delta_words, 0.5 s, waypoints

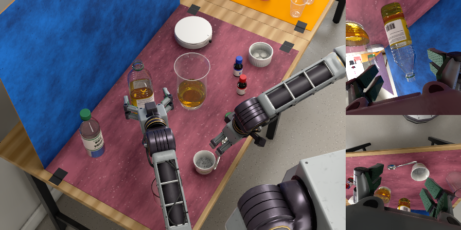R 141 1381 840, -18 95 24, -79 0 -61, 98. L -118 1324 963, -23 33 91, -97 -1 -24, 112. Camera 1527, -2 83 56, 100 3 0

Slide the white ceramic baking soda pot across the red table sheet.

R left 57 down 46 near 28 tipaway 4 ccw 1 tipleft 3 L right 2 up 15 near 7
